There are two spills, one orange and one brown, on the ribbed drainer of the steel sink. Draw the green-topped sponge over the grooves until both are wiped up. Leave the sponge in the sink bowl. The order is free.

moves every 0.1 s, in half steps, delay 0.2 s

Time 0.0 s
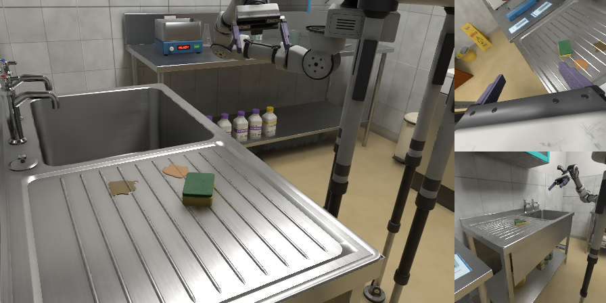C526 R527547492515560421401510490110e503567609

hold
R494508492
R483522477504502502500
R471540456507502502500
R460554440508504504500
R451564429508504504500
R448568426510506505500
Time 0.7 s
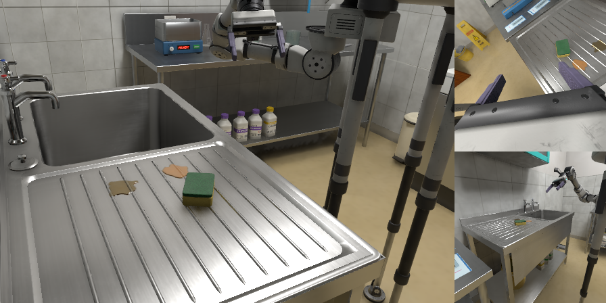C526 R522554484513563423401509491110e501567604

R447568425510506505500
R450568425510506505500
R448570426510506505500e481504437
R447570425510506505500e482510432
R447570425510506505500e485510432
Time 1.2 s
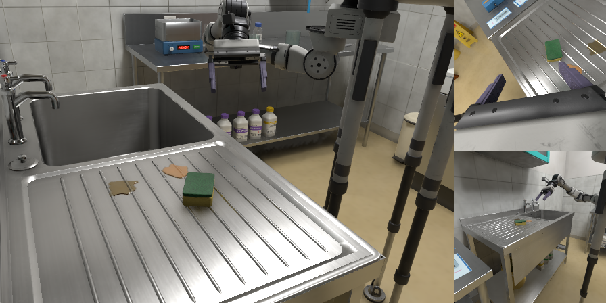C526 R509571465507569428400506496110e496566590

R447568425510506505500
R447568425510506505500
R448564426510504505500
R456558435508504506500
R466544453507504505500
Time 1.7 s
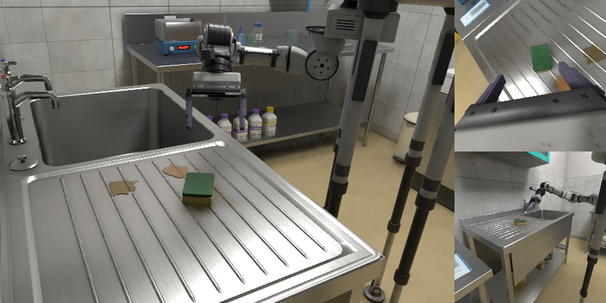C526 R497588446501576434400502501110e493568572

R478526471
hold
hold
R500500500
hold
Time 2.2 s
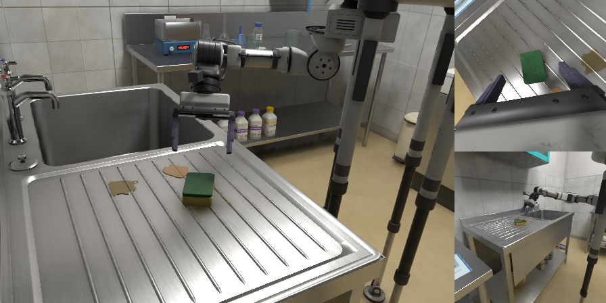C526 R492595439499577437400500502110e493569565

R500504500500500500480
R499518496
R497534490
R496552483
R495556478
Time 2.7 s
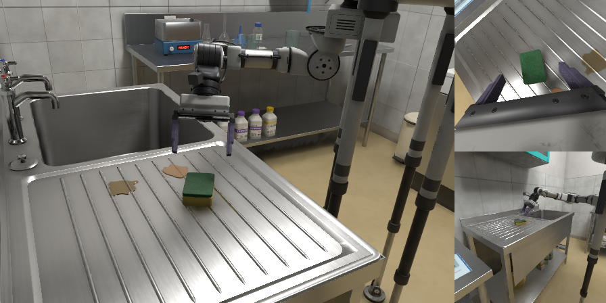C526 R492598438499577437400500502105e493570565

R498556476
R498546476
R498538479
R500530482
R501518489
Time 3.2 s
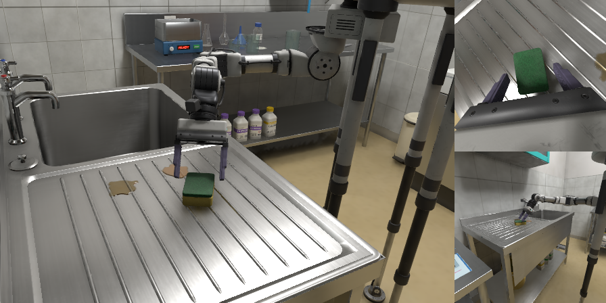C526 R491611432499577437400500502090e494576560

R499506496
hold
R500500500500500500460
R500500500500500500460
R500500500500500500460
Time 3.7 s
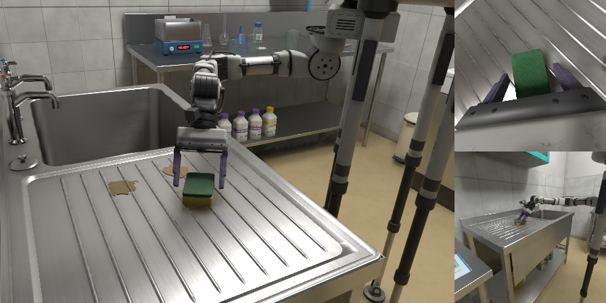C526 R491613431498577437400500502090e494577559

hold
R500500500500500500465
hold
hold
hold
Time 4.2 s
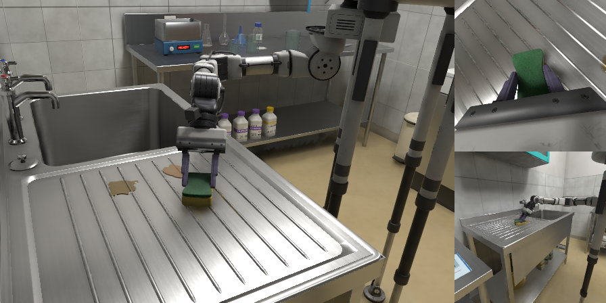C526 R491613431498577437400500502051e494577559

hold
R500502500
hold
hold
R500482500
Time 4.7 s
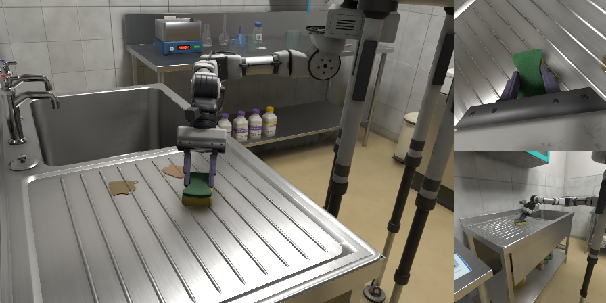C526 R491612431498577437400500502043e494577559

R498464501500502500500
R495456504500510500500
R494466508500518500500
R492482509500526500500
R492494512500530500500
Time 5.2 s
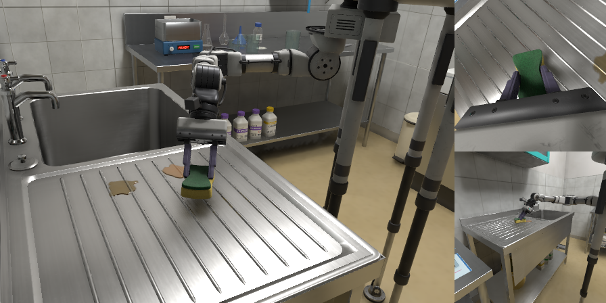C526 R491606431495577437400500509043e494573559

R490502513500534500500
R487504516500536500500
R487506516500538500500
R489506517500538500500
R489506517500538500500
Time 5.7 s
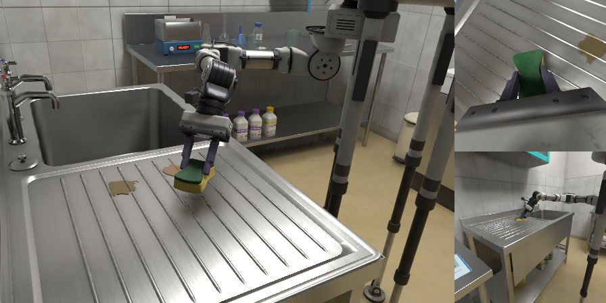C526 R488605435477577441407500537043e494569560

R490506519500538500500
R490506519500540500500
R490506519500540500500
R490506519500538500500
R490506519503538500500
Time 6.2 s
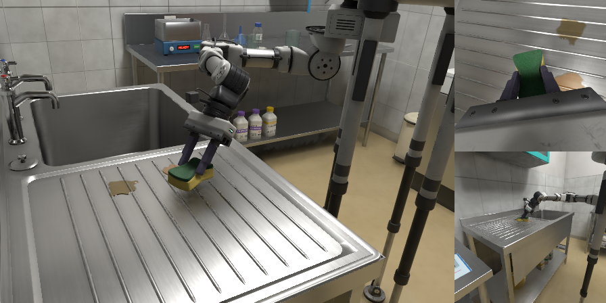C526 R485607439458577452425501566043e494567558

R490506519503538500500
R491504518500536500500
R492504515500528500500
R493502511500520500500
R497500505501512502500
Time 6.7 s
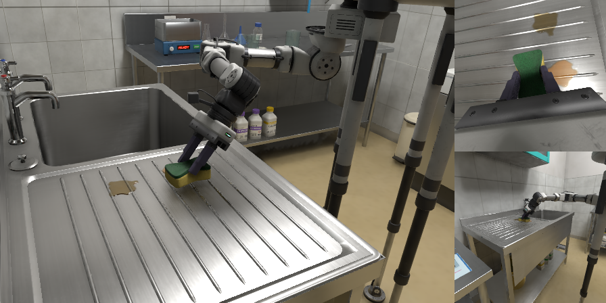C526 R483608444446577467448500586043e495566553

hold
hold
hold
R500520500
R498534504
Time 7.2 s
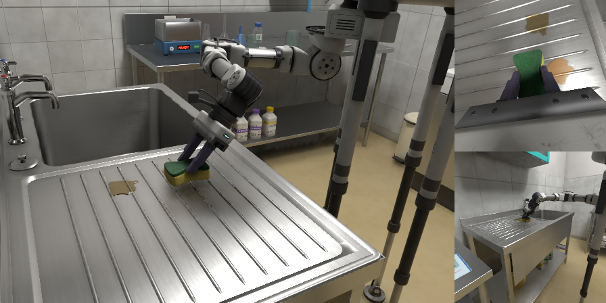C526 R482608445444577470453500588043e495565551

R491534518
R481518537499500498500
R471512561500500497500
R459510579
R454506588
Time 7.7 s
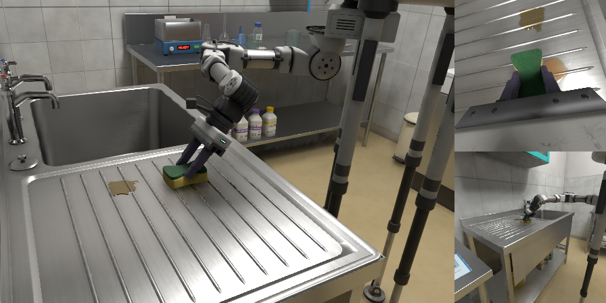C526 R479613451444577470453501588043e494568558

R454506586
R461506569
R471506546
R486504512
R500504482
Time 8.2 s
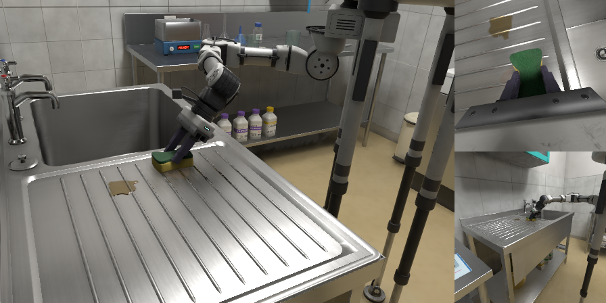C526 R469614468445577469453501588043e494569577

R519504448
R533504425
R543504411
R544504413
R539500425
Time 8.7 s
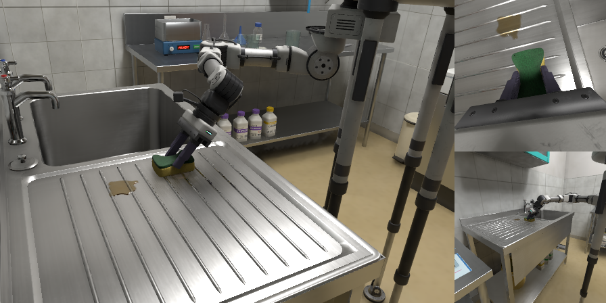C526 R474614456444578470453500588043e493569564

R529494441
R513480466
R493468485
R460472502498500501500
R431486508
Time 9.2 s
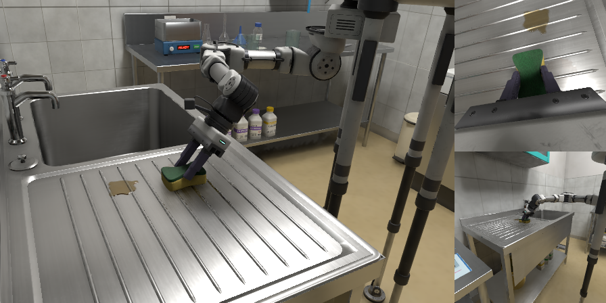C526 R480610444445578470453500588043e495567551

R404496513498500501500
R391500513
R385500516498500504500
R391500513
R408504512
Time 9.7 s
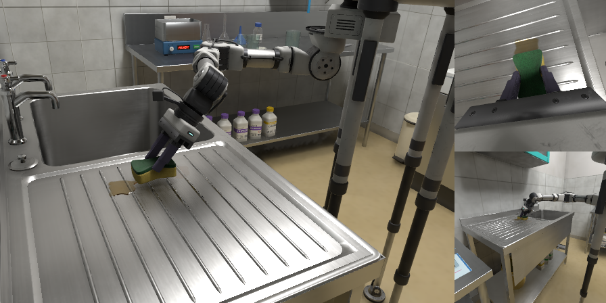C526 R457608446444577470453500588043e494567555

R431510508
R464524501
R492534491
R516526466
R529514444
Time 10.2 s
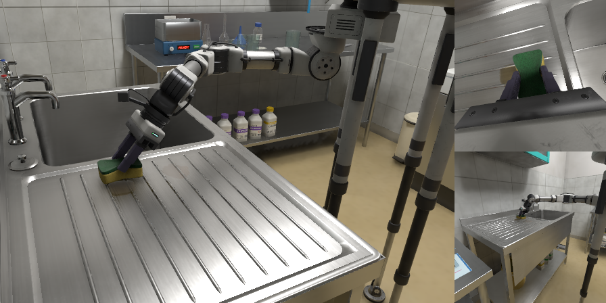C526 R442612447443576469453500588043e494570555

R539510422
R544508416500500500500
R544506419
R537506429498498501500
R517506455
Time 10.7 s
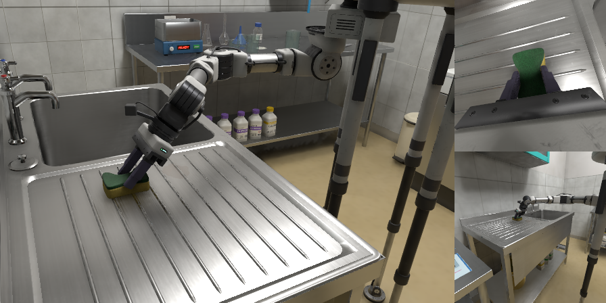C526 R451613431442576470453500588043e498570539

R499506483
R480504522
R469504553
R458506577
R456506584
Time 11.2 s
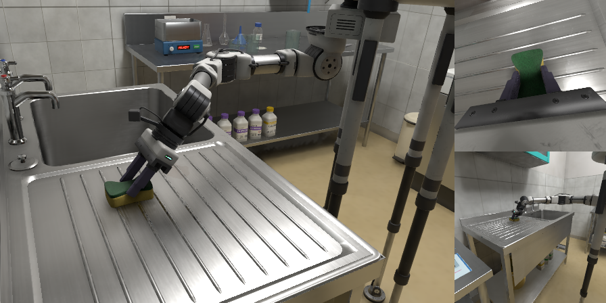C526 R450613430442575468452500588043e498571539

R459504582
R464500569503502497500
R478480545
R488458523
R490444519
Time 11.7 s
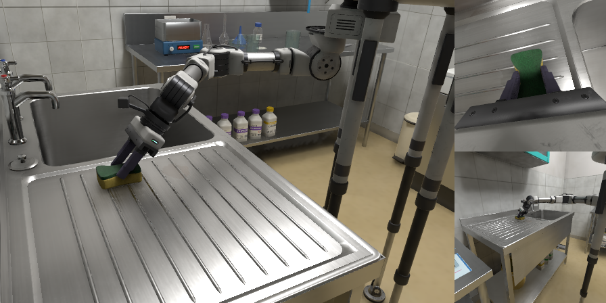C526 R441612447443576469453500588043e494570554

R484446527500502497500
R469468553500504497500
R455490574502504496500
R445504593503506495500
R442506599503506495500
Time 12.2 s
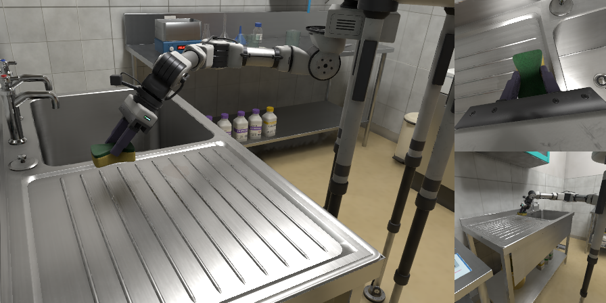C526 R435602457443577471455500589043e494566561

R440510600503508495500
R440510600502506496500
R442510599502506496500
R443508597503506495500
R455506577502506496500
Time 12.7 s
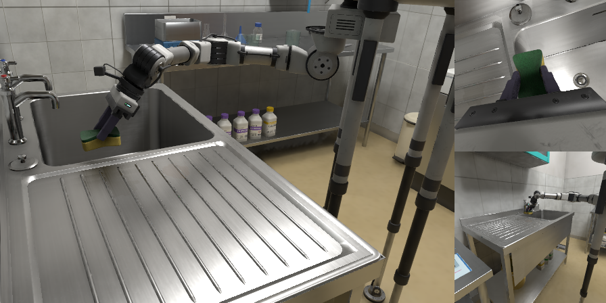C526 R419604481445580476459500591043e494567576

R467504554500504497500
R482502528
R493500511
hold
hold
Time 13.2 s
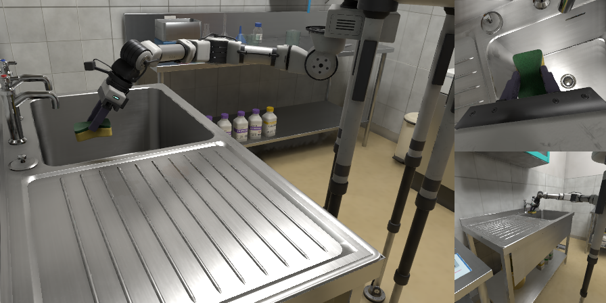C526 R412605493446581478462500592043e494568582

hold
Re501482502
R502500499502500499500e503458500
Re505434496
R500500500e509432498
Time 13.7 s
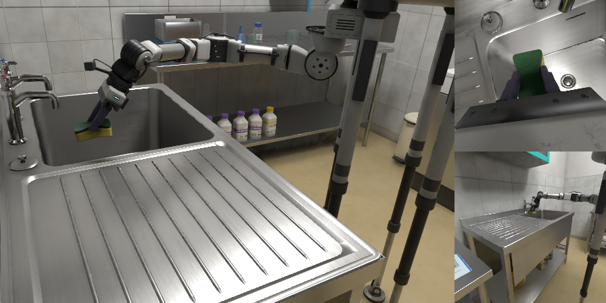C526 R412606493447582478462500592043e494564582

R500502503e509432492
Re511434488
Re514432483
Re511448483
hold
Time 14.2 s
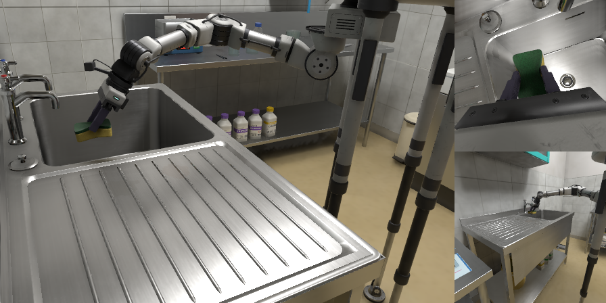C526 R412606493446582478462500593043e497547579

hold
R500504500
R501522502499502498500
R501544502500502497500
R503574503502504496500
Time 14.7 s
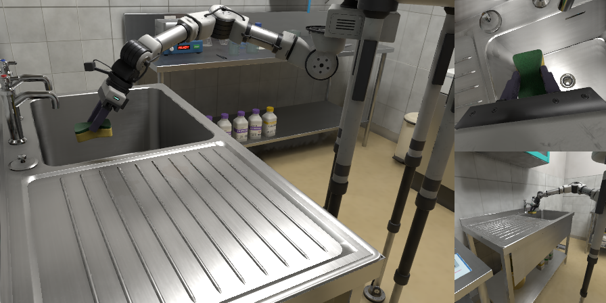C526 R412607493447582478462500593043e497545578

R504596502502504496500
R505608503502506496500
R504612505502506496500
R505612503502506496500
R507612502500506494500e491552476
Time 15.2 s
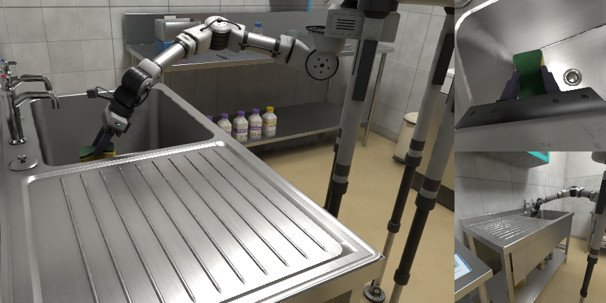C526 R412630494449584482466500594043e495555575

R505610503500506494500e492556475
R504610505502506496500
R505612503502506496500
R505610503502506496500
R504600502502504496500
